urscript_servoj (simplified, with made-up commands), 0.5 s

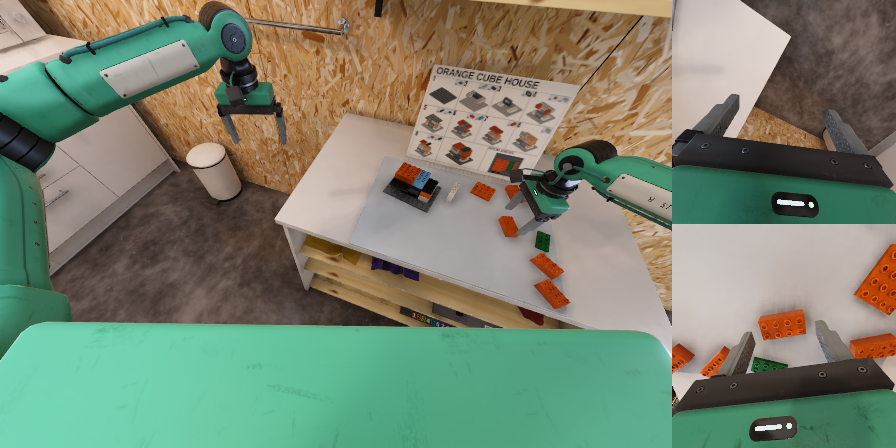R joints 77 79 -88 102 -95 79 -63, 510 -511 57, 1 1 -100, 100 -6 1, 78. L joints 96 39 -86 94 95 -98 55, 620 198 236, 0 0 -100, 0 100 0, 110. Torso joints 556. Base. Camera 126 -1 575, 57 1 -82, 1 -100 0
right: servoj([1.3438, 1.3797, -1.5401, 1.7850, -1.6545, 1.3784, -1.0973])
right: rq_move(73)
left: servoj([1.6806, 0.6859, -1.4953, 1.6360, 1.6647, -1.7085, 0.9603])
left: rq_move(0)
set_torso([0.556])
set_base([0.000, 0.000, 0.0000])

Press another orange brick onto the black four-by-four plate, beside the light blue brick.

right: servoj([1.3360, 1.3822, -1.5433, 1.7836, -1.6629, 1.3722, -1.1046])
set_base([0.000, 0.000, -0.0001])
